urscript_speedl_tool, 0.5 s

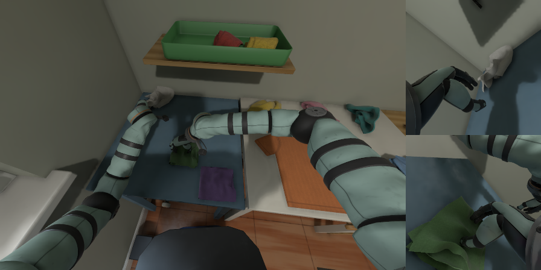R -86 525 294, 0 100 0, -99 -1 11, 43, tips 12 12 104, 18 67 105, 3 68 105. L -260 456 463, -22 90 37, 36 43 -83, 35, tips 12 -16 104, 18 -63 106, 3 -63 105. Base. Head -3 41. Camera 1278, 1 81 59, 100 -1 0

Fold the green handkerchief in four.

speedl(in_tool([0.090, 0.001, 0.000, 0.01, -0.01, 0.03]), a=5) # right
rq_move(55) # right
set_thumb([0.001, -0.028, -0.002]) # right
set_index([-0.001, 0.026, -0.002]) # right
set_middle([0.000, 0.023, 0.000]) # right
speedl(in_tool([0.000, 0.000, 0.000, 0.00, 0.00, 0.00]), a=5) # left
rq_move(145) # left
set_thumb([0.000, 0.000, 0.000]) # left
set_index([0.000, 0.000, 0.000]) # left
set_middle([0.000, 0.000, 0.000]) # left
set_base([0.000, 0.000, 0.000])
set_head([0.00, 0.00])
